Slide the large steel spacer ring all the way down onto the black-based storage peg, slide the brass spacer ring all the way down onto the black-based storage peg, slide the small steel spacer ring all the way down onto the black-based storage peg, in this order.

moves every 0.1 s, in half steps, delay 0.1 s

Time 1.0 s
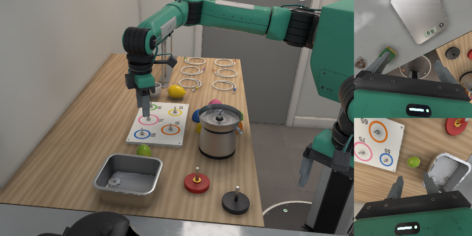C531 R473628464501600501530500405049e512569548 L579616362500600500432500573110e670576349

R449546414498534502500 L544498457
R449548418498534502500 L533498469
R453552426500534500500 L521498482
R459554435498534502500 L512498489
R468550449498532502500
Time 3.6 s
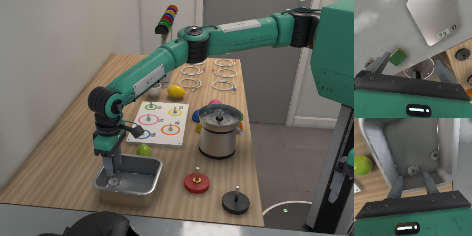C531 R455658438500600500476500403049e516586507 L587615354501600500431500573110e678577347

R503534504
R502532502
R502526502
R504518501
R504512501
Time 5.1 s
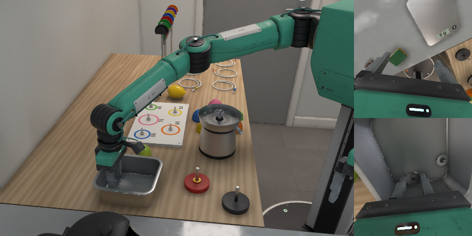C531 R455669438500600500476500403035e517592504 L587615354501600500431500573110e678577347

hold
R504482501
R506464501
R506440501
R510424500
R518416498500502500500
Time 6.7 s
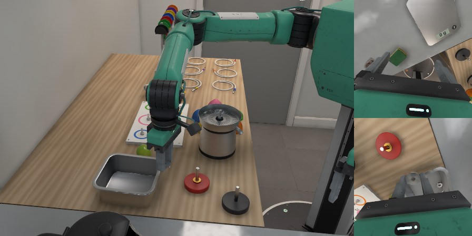C531 R498646428500600500455500411035e513574518 L587615354501600500431500573110e678577347

R604500480500518500500
R604500480500516498500e508492466
R604498480500516498500
R596498481500516498500
R584502483500516500500
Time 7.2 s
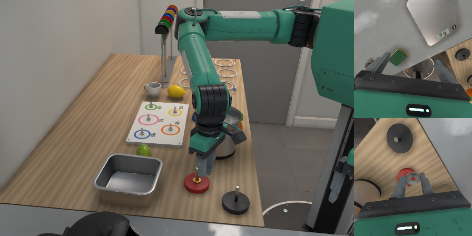C531 R523646422500600500442500418035e514572513 L587615354501600500431500573110e678576347

R565500487500516500500
R544498493500514498500
R528498499500512498500
R515500501500510500500
R506498501500506500500
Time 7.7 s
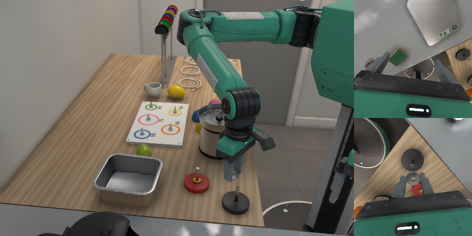C531 R538646419500600500432500427035e516572507 L587615354501600500431500573110e678577347

hold
R500498502
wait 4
R498498502
hold
hold
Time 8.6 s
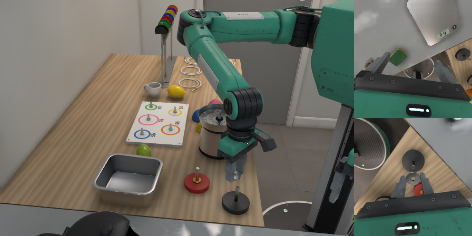C531 R539646419500600500430500429035e516572507 L587615354501600500431500573110e678577347

hold
R507504493
R513510485
R517512482
R514512487
R507512495
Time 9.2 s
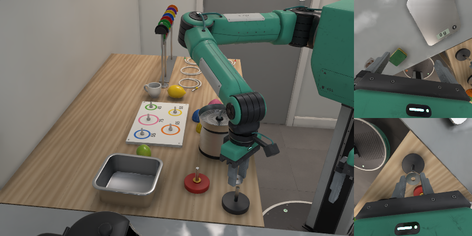C531 R541649416500600500430500429035e517573503 L587615354501600500431500573110e678577347

R504512499
R502510502
R500510502
R500510502
R500512502
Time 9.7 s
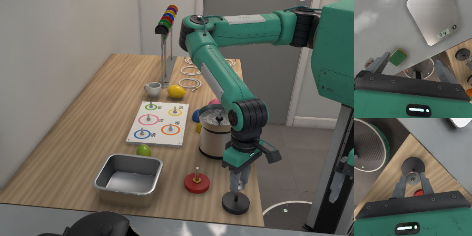C531 R542652415500600500430500429035e517575502 L587615354501600500431500573110e678577347

R500516502
R502520502
R503528504
R501534504
R500534502
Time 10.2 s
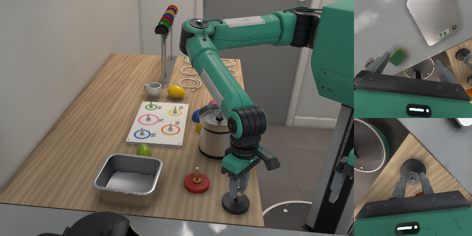C531 R542659415500600500430500429035e518579501 L587615354501600500431500573110e678577347

R500530502
R500520502
R500512502
hold
hold
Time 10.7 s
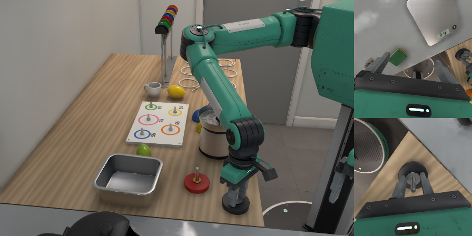C531 R542665415500600500430500429035e518582500 L587615354501600500431500573110e678577347

hold
R502498502500500500513
hold
hold
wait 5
R501484504
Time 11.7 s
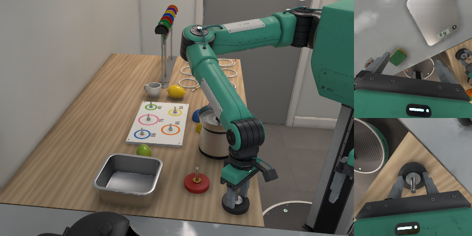C531 R542665415500600500430500429048e518582500 L587615354501600500431500573110e678577347

R501464504e498478498
R500440502500504500500
R497428505500506500494
R481426518500508500500
R462438534500510500495
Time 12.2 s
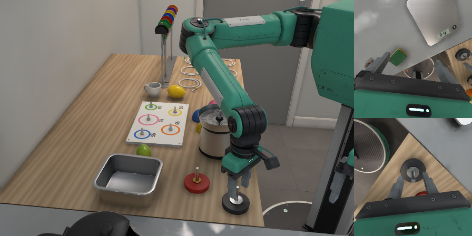C531 R541652415500600500428500431042e517574504 L587615354501600500431500573110e678577347

R439466551500512500500
R426492561500514500500
R427506563500514500500
R434510556500512500500e488504555
R451510542500512500500
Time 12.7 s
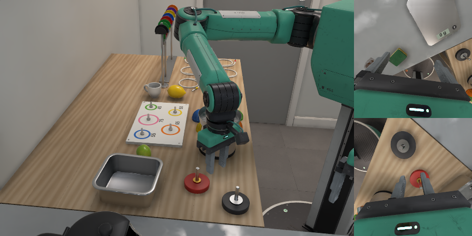C531 R524647429500600500420500440036e512572521 L587615354501600500431500573110e678577347

R467508529502512500500
R483506516502510500500
R491502508500508502500
hold
R501498504500502500500
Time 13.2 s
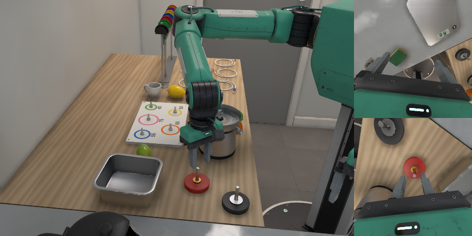C531 R517649435500600500415500447036e512573525 L587615354501600500431500573110e678577347

hold
hold
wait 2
R502498500
R504498499
hold
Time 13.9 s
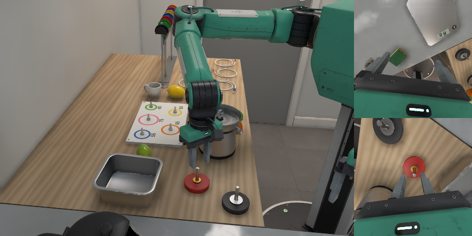C531 R517649435500600500415500448036e512573525 L587615354501600500431500573110e678577347

hold
hold
R498510502
R494524503
R496538503
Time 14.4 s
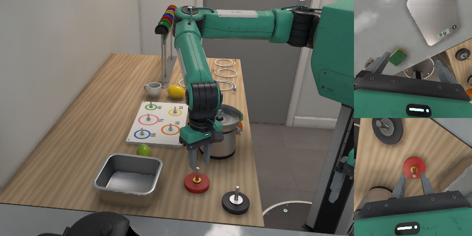C531 R516652435500600500415500448036e512574525 L587615354501600500431500573110e678577347

R498544502
R500546502
R500542502
R502530502
R502518502
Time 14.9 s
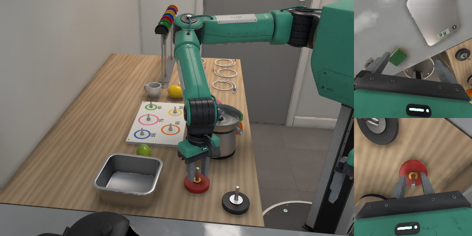C531 R516663435500600500415500448036e512580523 L587615354501600500431500573110e678577347

R502510500
R502508502
hold
R500498502
R500496502498500500478
